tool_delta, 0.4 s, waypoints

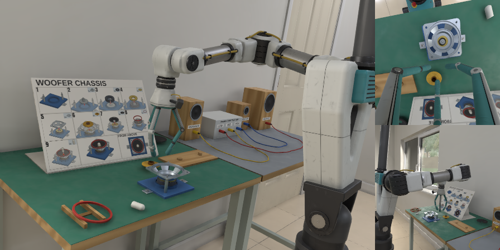R -49 349 1062, 0 100 0, -99 0 -12, 46, tips 0 -27 199, 26 15 200, -27 15 200. Base. Camera 435, 3 23 97, 99 -12 0

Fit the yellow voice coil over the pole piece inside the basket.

R443519528500500500483t500507499i491495499m510495499 B500500500
